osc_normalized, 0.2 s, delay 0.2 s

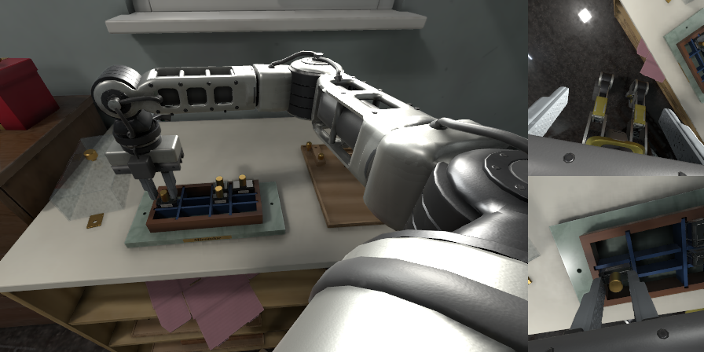R 477 -153 85, 1 0 -100, -64 -77 0, 29. L 360 99 379, 0 0 -100, 0 -100 0, 110. Base. Head -46 42. Camera 98 -60 426, 52 -53 -67, -72 -70 0

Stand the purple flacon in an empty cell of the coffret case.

[-0.118, -0.198, 0.120, 0.000, -0.002, -0.097, 0.39, 0.000, 0.000, 0.000, 0.000, 0.000, 0.000, -1.00, 0.000, 0.000, 0.000, 0.000, 0.000]
